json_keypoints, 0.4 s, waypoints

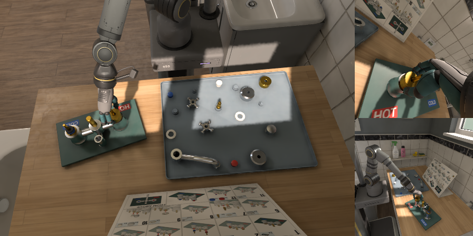R 409 -225 930, 0 0 -100, 93 -36 -1, 33, tips 13 18 104, 21 64 105, 5 62 105. Base. Camera 747 -16 1600, -42 0 -91, 7 100 -3
{"arm": {"points": [409.7, -225.8, 1049.8, 384.5, -215.9, 930.0, 433.8, -234.7, 929.7], "thumb": [12.7, 17.7, 104.5], "index": [20.8, 63.7, 105.2], "middle": [5.1, 62.3, 104.8]}, "base": [0.0, 0.0, 0.000]}

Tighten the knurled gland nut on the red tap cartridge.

{"arm": {"points": [411.6, -225.8, 1050.1, 395.5, -215.3, 930.1, 426.5, -236.9, 930.0], "thumb": [16.6, 55.3, 88.1], "index": [18.4, 46.5, 100.8], "middle": [4.8, 46.2, 99.7]}, "base": [0.1, 0.0, 0.000]}
